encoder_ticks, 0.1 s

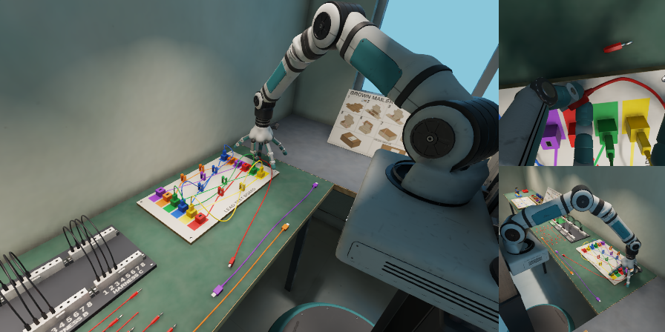R joints 32 61 77 0 42 -145, 596 -329 809, 0 0 -100, -39 92 0, 76, tips 0 -11 146, 111 -36 129, 69 94 130, -4 10 147, -110 -36 130. Torso joints 735. Base. Camera 162 532 1367, 41 -74 -54, -85 -52 7
2409,2747,2921,2052,2522,403,76,0,-11,146,111,-36,129,69,94,130,-4,10,147,-110,-36,130,735,0,0,2048

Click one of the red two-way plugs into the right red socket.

2409,2747,2922,2052,2522,402,63,0,-8,147,112,-36,129,69,95,129,-10,5,146,-111,-36,129,735,0,0,2048
